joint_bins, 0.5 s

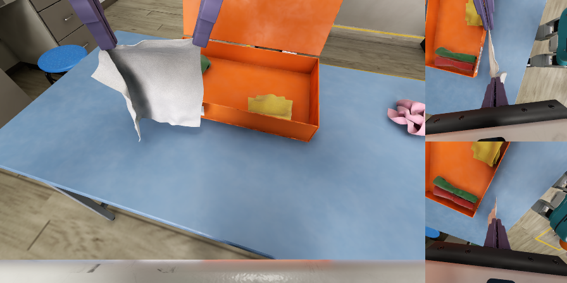R joints 140 7 -131 73 -17 71 125, 479 19 289, -3 33 -94, -100 -8 0, 2. L joints 135 35 -116 87 -51 90 -39, 467 175 291, 1 -11 -99, -100 -10 0, 2. Torso joints 302. Base. Head 0 55. Camera 142 0 460, 57 0 -82, 0 -100 0

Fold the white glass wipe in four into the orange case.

128 127 134 124 118 138 133 0 128 135 130 138 129 119 132 0 128 128 128 128 128 128
